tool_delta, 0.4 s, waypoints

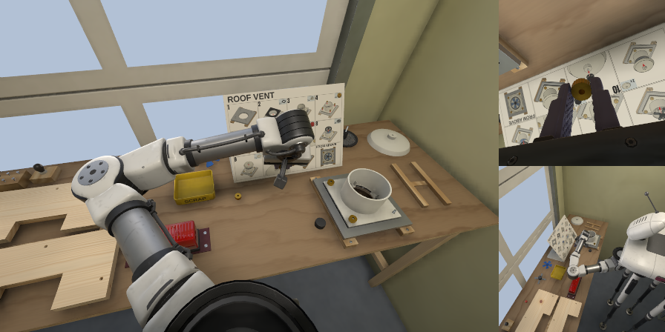R 96 457 432, 5 90 44, -100 3 4, 21. Base. Camera 608, 0 73 68, 100 0 0

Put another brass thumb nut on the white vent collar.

R477384501494517438490 B500500500
